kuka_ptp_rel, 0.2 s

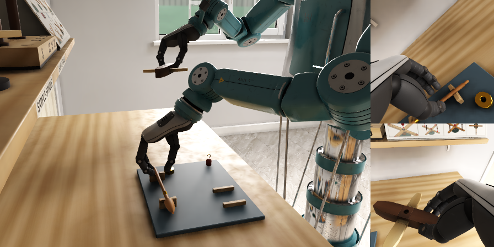R joints 18 54 -25 135 29 -74 96, 444 -221 244, 25 53 -81, 85 -51 -8, 19, tips 16 28 124, 24 63 126, 6 62 125. L joints 43 17 -66 84 9 -71 69, 512 62 57, 1 -5 -100, -100 -8 0, 22, tips 15 -28 124, 24 -65 125, 6 -65 126. Torso joints 399. Base. Camera 582 716 388, -18 -93 -33, -98 19 1

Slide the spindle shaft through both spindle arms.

R: GRIP(4.5)
L: PTP_REL {A1 -0.90, A2 -0.66, A3 -0.28, A4 -2.52, A5 -1.12, A6 2.34, A7 0.36}
L: GRIP(15.9)
L: SET_thumb({thumb_x 0.0, thumb_y -3.7, thumb_z 0.5})
L: SET_index({index_x -0.1, index_y 3.2, index_z 0.0})
L: SET_middle({middle_x 0.1, middle_y 3.9, middle_z 0.7})
